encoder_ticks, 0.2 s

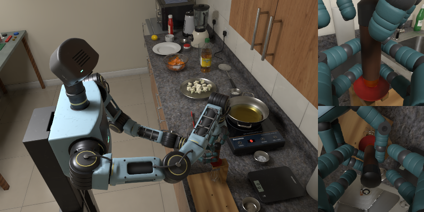R joints 77 8 -61 63 65 -107 22, 560 -45 274, 1 0 -100, 90 45 0, 39, tips 19 -28 131, 19 27 131, -19 28 131, -19 -28 131. L joints 12 9 -41 95 -26 -10 130, 564 -60 217, 82 -57 0, -57 -82 0, 16, tips 19 16 130, 19 -16 130, -19 -16 130, -19 17 130. Torso joints 860. Base. Camera 250 -749 1082, 9 78 -62, 99 -16 -6
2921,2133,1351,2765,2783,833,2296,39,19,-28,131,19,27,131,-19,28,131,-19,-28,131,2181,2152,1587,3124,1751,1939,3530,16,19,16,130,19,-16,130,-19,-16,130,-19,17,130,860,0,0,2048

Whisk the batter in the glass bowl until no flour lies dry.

2925,2174,1326,2819,2822,839,1880,39,19,-27,131,19,27,131,-19,28,131,-19,-28,131,2181,2152,1587,3123,1751,1939,3530,1,19,-4,121,19,16,110,-19,18,109,-19,-18,108,860,0,0,2048
